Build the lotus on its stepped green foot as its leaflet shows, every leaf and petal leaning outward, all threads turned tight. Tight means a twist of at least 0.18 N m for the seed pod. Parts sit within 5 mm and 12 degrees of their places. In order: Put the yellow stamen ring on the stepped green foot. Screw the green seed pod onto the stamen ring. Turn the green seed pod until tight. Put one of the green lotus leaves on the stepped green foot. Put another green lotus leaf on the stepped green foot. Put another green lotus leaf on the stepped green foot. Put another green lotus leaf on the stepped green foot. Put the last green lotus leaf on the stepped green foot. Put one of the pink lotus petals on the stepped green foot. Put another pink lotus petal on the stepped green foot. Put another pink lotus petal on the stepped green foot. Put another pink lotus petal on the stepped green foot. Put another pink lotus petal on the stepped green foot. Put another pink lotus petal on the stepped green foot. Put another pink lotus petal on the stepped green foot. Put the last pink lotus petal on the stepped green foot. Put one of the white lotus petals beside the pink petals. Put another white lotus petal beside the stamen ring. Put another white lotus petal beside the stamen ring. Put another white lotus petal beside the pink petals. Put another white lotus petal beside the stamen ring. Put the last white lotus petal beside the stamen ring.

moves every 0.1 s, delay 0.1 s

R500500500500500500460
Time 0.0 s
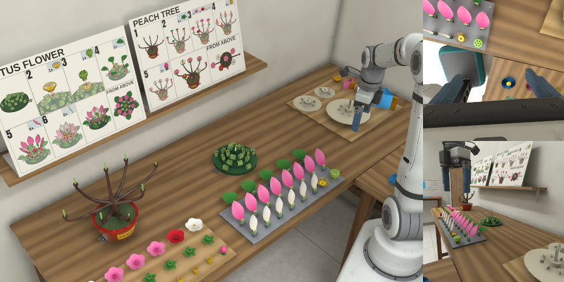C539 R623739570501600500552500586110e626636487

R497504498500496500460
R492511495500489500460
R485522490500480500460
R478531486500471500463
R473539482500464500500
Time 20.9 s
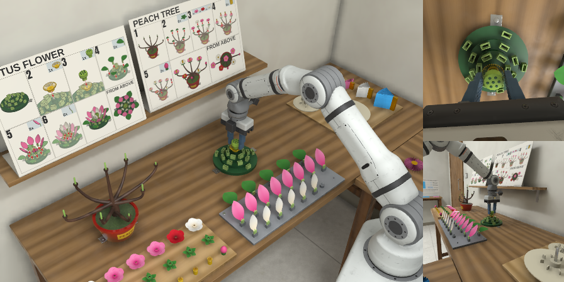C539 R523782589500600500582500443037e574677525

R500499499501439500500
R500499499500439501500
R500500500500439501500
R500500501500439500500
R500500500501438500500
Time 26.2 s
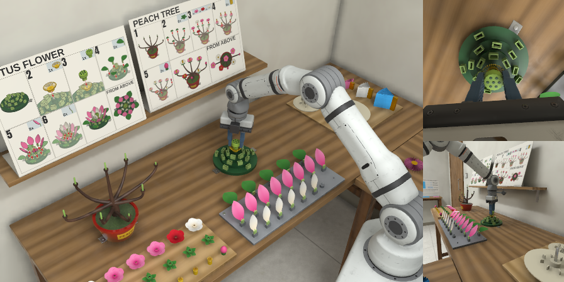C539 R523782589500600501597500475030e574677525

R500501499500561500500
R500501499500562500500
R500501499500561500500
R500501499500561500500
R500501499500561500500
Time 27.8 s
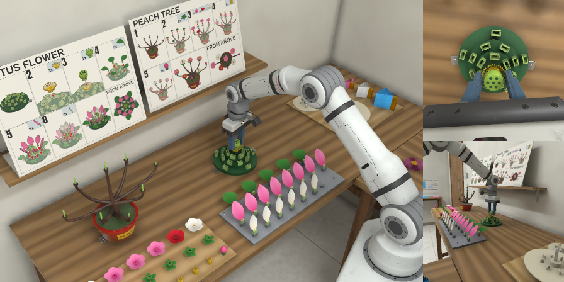C539 R523782589500600500435500424038e574677525

R500499500500465500500
R500499500500447500500
R500500500500440501500
R500500500500439501500
R500500500500438500500
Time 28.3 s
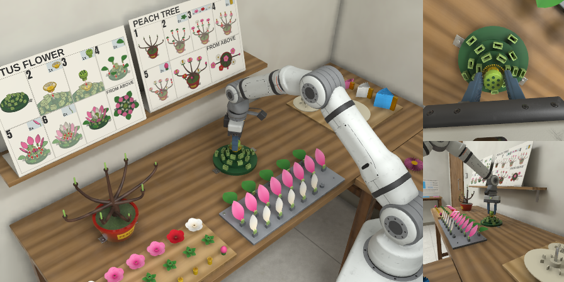C539 R523782589500600500491500400037e574677525

R500499500500438500500
R500500500500438500500
R501500500500439500500
R500500500500439500500
R500499500500439501500
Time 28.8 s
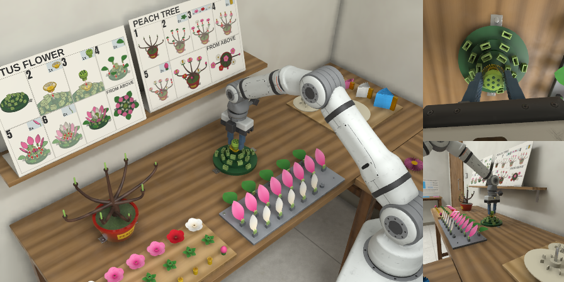C539 R523782589500600500582500443037e574677525

R500500500500438501500
R501500500501438500500
R500500499501439500500
R500499499500439500500
R500499500500439500500
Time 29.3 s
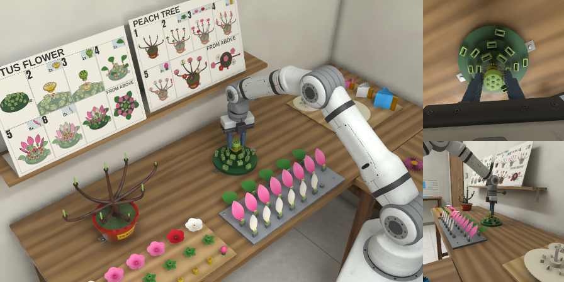C539 R523782589500600500594500534037e574677525

R500500501500438500500
R500500500500438500500
R500500500500439500500
R500500500500439500500
R500500500500439500500
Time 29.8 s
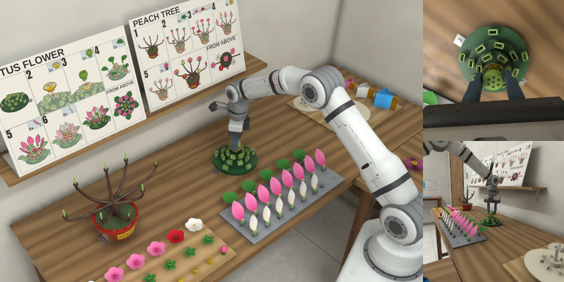C539 R523782589500600500517500599037e574677525

R500500500500438501500
R500499500500438501500
R501499500501439501500
R500500500501439500500
R500500499501439500500
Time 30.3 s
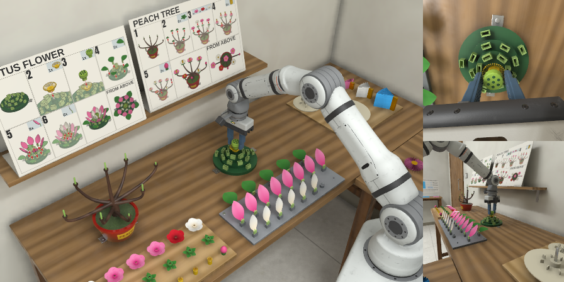C539 R523782589500600500416500555037e574677525

R500500500500438500500
R501499500500438500500
R501500500500451500500
R500500500500474500500
hold
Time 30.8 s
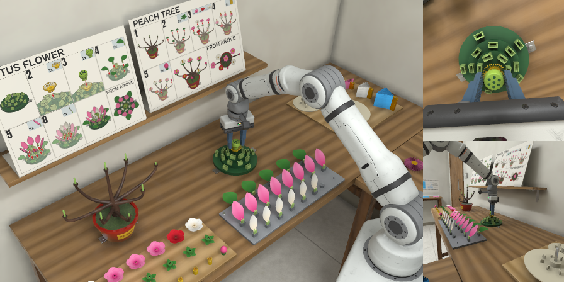C539 R523782589500600500407500464037e574677525

hold
hold
R500500499500500500493
hold
hold
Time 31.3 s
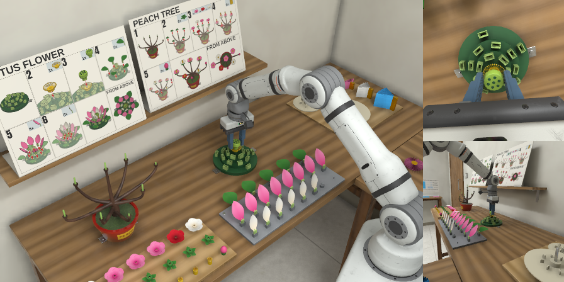C539 R523782589500600500412500452031e574677525

R500499500500500500493
hold
R500499500500500501493
R500499500500513500504
R500499500500535500500
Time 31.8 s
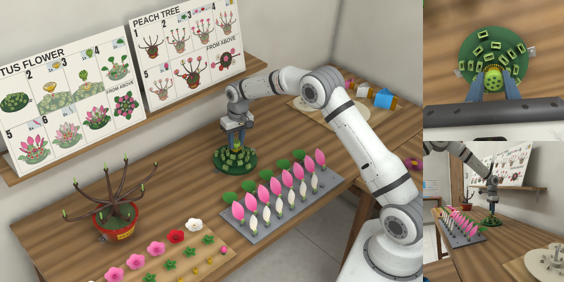C539 R523782589500600500412500452030e574677525

R500499500500553500500
R500499500500560500500
R500499500500562500500
R500499500500562500500
R501499500500562500500
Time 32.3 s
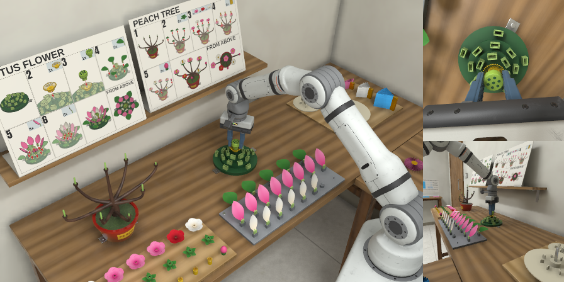C539 R523782589500600500405500532030e574677525

R501499500500561500500
R501499500500561500500
R501499500499561500500
R501499500499562500500
R501499500499562500500
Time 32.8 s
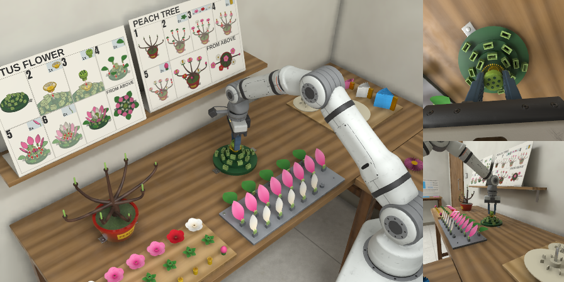C539 R523782589500600500491500600030e574677525

R501499500499562500500
R501499499499561500500
R501499499499561500500
R501499499499562500500
R501500499499562500500
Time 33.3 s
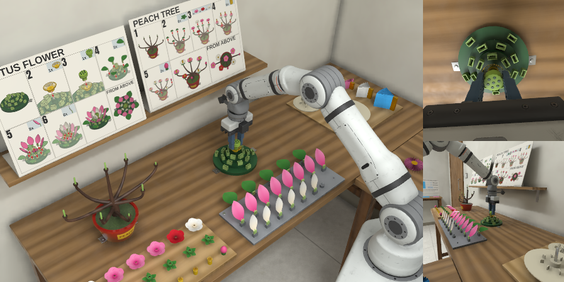C539 R523782589500600501582500557030e574677525

R501500499499562500500
R500500499499561500500
R500500499499561500500
R500500499499561501500
R500500499499562500500
